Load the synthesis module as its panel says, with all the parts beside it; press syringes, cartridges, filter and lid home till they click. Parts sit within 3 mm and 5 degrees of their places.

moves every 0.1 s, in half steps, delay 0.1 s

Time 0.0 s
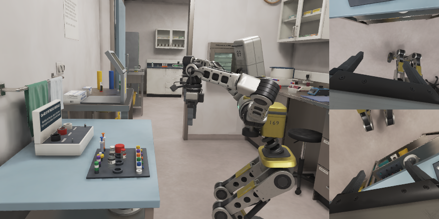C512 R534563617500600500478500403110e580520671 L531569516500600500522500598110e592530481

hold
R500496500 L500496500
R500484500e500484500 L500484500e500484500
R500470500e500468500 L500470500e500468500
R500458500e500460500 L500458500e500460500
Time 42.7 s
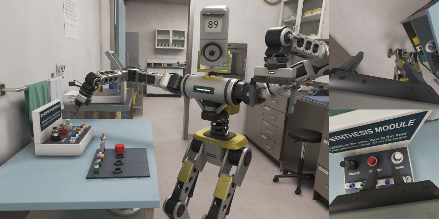C512 R384581568449586493486500599036e450530634 L585540447500600500426500567110e645501483

R565502416500490500500
R565502416500490502500
R565500418500490502508e487478451
R565500418500490500500e487476445
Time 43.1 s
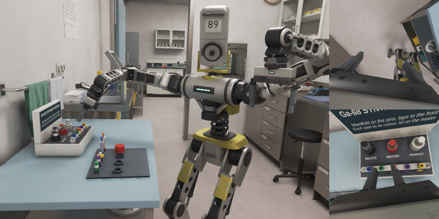C512 R399581550449585489478500598036e447528626 L585540447500600500426500567110e645501483

R565500416498490500500e488480437
R565502416498490502500e490484433
R565502416500488502500e494482432
R565500418500490500500e499482428
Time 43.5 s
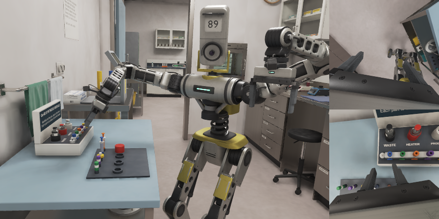C512 R414581531449584485471500596044e445523613 L585540447500600500426500567110e645501483

R563502422500490500500
R554508431498492502500
R546516441498492502500
R537532452
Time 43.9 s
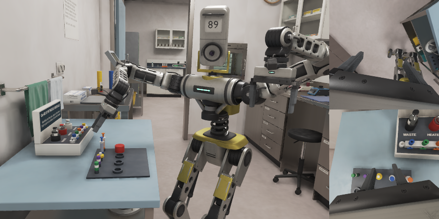C512 R427582515449584481464500593044e445520597 L585540447500600500426500567110e645501483

R528548466500496500500
R515560481
R507564490e499522480
R502554496
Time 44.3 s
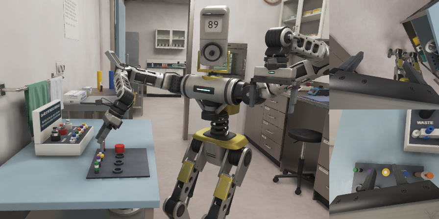C512 R432593508450584480462500593044e445524587 L585540447500600500426500567110e645501483

R502536498
R500520502
hold
hold
